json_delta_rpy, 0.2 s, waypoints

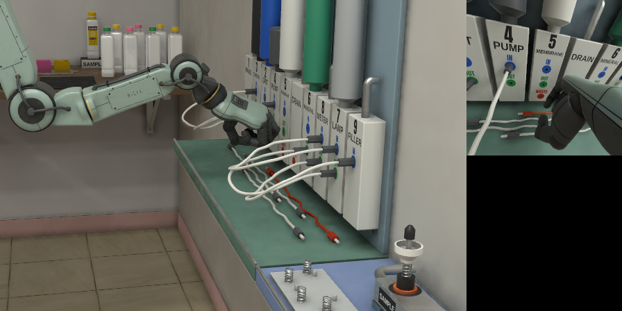R 717 -31 85, 26 34 -90, 88 -46 8, 8, tips 22 37 129, 24 76 130, 8 52 89, -13 48 79. Camera 163 -1747 552, 27 93 -26, 96 -28 2

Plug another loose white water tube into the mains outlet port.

{"arm": {"position": {"x": -3.1, "y": 30.9, "z": -15.1}, "rotation": {"roll": 2.1, "pitch": 1.5, "yaw": 13.6}, "thumb": {"thumb_x": 0.6, "thumb_y": 0.1, "thumb_z": 0.1}, "index": {"index_x": -0.1, "index_y": -0.7, "index_z": 0.1}, "middle": {"middle_x": 0.0, "middle_y": 0.1, "middle_z": 0.2}, "ring": {"ring_x": 0.0, "ring_y": 0.2, "ring_z": -0.2}}}
